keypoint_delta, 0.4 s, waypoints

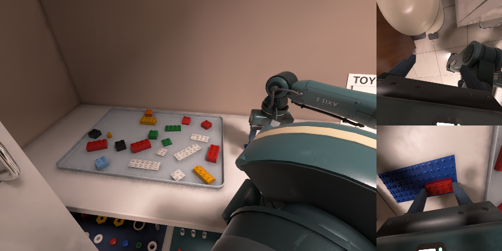R 245 390 433, 0 100 -1, -99 0 14, 63. L -262 679 -237, -8 99 -10, 53 13 84, 110. Base. Head -50 36. Camera 1207, 0 58 81, 100 0 0

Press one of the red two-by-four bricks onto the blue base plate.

R496484501500499500501499500 L500500500 B500500500 E500500
